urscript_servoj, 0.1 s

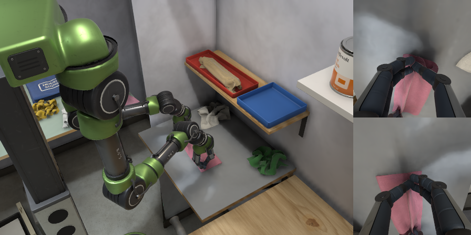R joints -25 -4 95 -22 -57 -144, 471 -73 926, 0 1 -100, -100 6 0, 0, tips 0 -5 144, 12 4 146, -12 4 146. L joints -15 -4 95 -14 -53 -157, 493 130 925, 0 0 -100, 100 5 0, 0, tips 0 8 144, 12 -4 146, -12 -4 146. Torso joints 816. Base. Camera -50 -884 1997, 35 68 -64, 86 -50 -7
servoj([-0.4417, -0.0755, 1.6644, -0.3764, -0.9862, -2.5206]) # right
rq_move(255) # right
set_thumb([0.000, -0.005, 0.144]) # right
set_index([0.012, 0.004, 0.146]) # right
set_middle([-0.012, 0.004, 0.146]) # right
servoj([-0.2675, -0.0733, 1.6603, -0.2494, -0.9262, -2.7460]) # left
rq_move(255) # left
set_thumb([0.000, 0.008, 0.144]) # left
set_index([0.012, -0.004, 0.146]) # left
set_middle([-0.012, -0.004, 0.146]) # left
set_torso([0.816])
set_base([0.000, 0.000, 0.0000])

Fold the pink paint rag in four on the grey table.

rq_move(213) # right
set_thumb([0.000, -0.022, 0.146]) # right
set_index([0.012, 0.021, 0.147]) # right
set_middle([-0.012, 0.021, 0.147]) # right
rq_move(212) # left
set_thumb([0.000, 0.022, 0.145]) # left
set_index([0.012, -0.021, 0.146]) # left
set_middle([-0.012, -0.021, 0.146]) # left
set_base([0.000, 0.000, -0.0002])
